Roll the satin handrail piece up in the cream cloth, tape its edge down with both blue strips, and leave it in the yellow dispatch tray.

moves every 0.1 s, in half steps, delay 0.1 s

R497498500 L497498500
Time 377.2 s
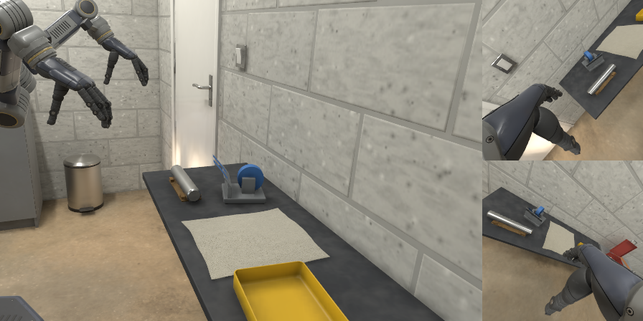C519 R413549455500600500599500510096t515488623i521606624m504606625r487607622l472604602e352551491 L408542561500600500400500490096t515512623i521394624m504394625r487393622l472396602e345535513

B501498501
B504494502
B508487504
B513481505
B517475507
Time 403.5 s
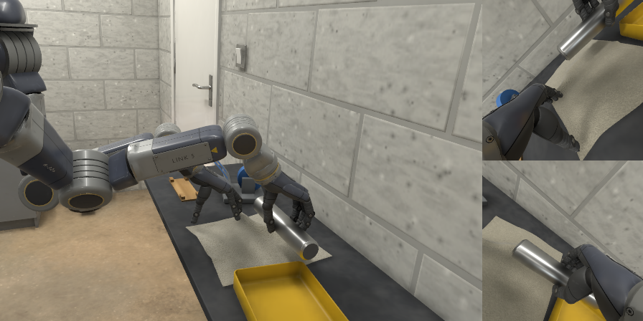C519 R526596431500600499592500539035t515520624i520570625m504571625r487572621l472570609e430567413 L489613467502600500404502471096t515509624i521399626m504397626r487397622l472398603e390589451

L499518496
L497516500
L497512500
L494510503500502500500i500498499
L492510508501504501500t500499500i500497499
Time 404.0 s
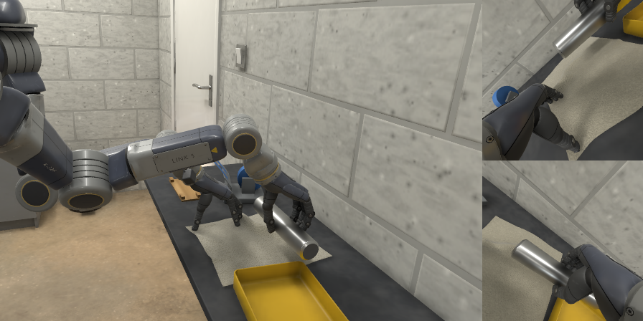C519 R526596431500600499592500539035t515520624i520570625m504571625r487572621l472570609e430567413 L489616466502600500405502468095t515509624i521400626m504398625r487397622l472398603e389589451

L489510514501506501500
L483510520501506501500
L480510525501506501500i500497499m499501500
L479510527501506501500t493500500
L479510527501508501500t490500500i500498499
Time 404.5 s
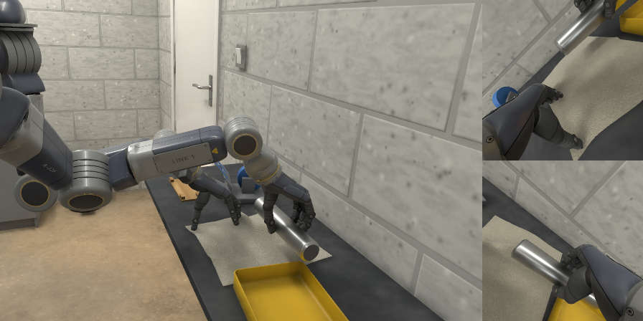C519 R526596430500600500592500539035t515520624i520570625m504571625r487572621l472570609e430567413 L488616468502600500404502473095t522508624i521398626m505397625r487397622l472398603e388590452

L480510525501508501500t489500500
L482510524501506501500t488500499m499502500
L484510521501504501500t488500499i500497498
Lt488500499i499497498
Lt489500499i499496498m498502500
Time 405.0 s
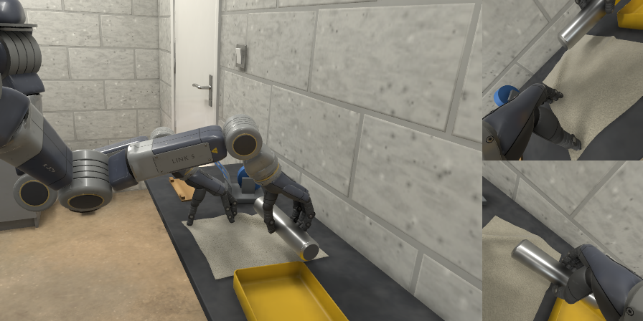C519 R526596430500600499592500539035t515520624i520570625m504571625r487572621l472570609e430567413 L485616472502600500402502478095t518508624i521399626m505397625r487397622l472398603e387590453

Li499495497
Lt492499499i500494497
Li500493496
L492506508t494499499i500492496
L492496508i500492496
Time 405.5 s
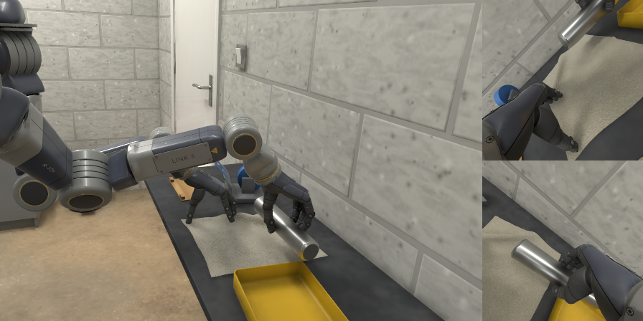C519 R526596431500600499592500539035t515520624i520570625m504571625r487572621l472570609e430567413 L485616473502600500402502479096t512509623i521397625m504397625r487397622l472398603e386590453

L496482507t497497500i501492495m499504501r500501500l500501501
L510468507500498503500t500497501i501499500
L528462506499498504500t505497502i500505502m501503500r500504500
L554474509497494508500t506497502i500510503m501500500r500507500l500505502
L576486514497490514500t505493502i500510503m501501500
